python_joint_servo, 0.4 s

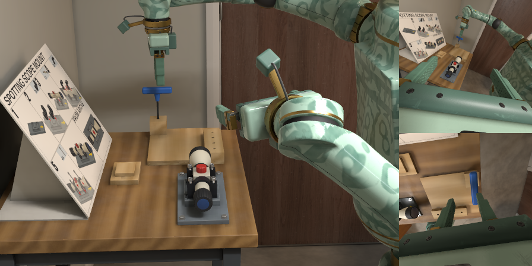R joints 114 48 -108 69 -112 108 -21, 573 -385 168, -1 1 -100, 10 -99 -1, 44. L joints 20 63 18 113 -68 90 -67, 396 285 327, 19 -96 -18, -97 -22 10, 110. Torso joints 319. Base. Camera 510 1241 666, -2 -93 -37, -100 3 -1
right.servo_j([1.998, 0.834, -1.886, 1.199, -1.949, 1.889, -0.374])
right.gripper.move(0.044)
left.servo_j([0.351, 1.103, 0.317, 1.977, -1.192, 1.566, -1.168])
left.gripper.move(0.110)
torso.move(0.319)
base.move(0.000, 0.000, 0.000)

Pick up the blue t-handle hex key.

right.servo_j([1.983, 0.817, -1.894, 1.100, -1.955, 1.891, -0.357])
